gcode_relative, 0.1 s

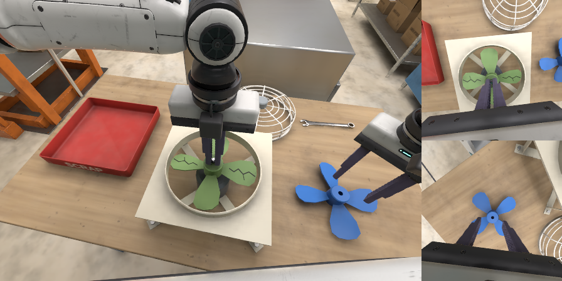R 302 -337 87, 0 0 -100, 82 57 0, 61. L 360 -25 140, 0 0 -100, -20 -98 0, 7. Base. Head -4 53. Camera 143 -5 490, 60 -4 -80, -7 -100 0

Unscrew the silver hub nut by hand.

T1 G91 G1 X0.2 Y0.0 Z-0.4
T2 G91 G1 X0.0 Y0.0 Z0.0 A0.0 B0.0 C0.0 S7.1
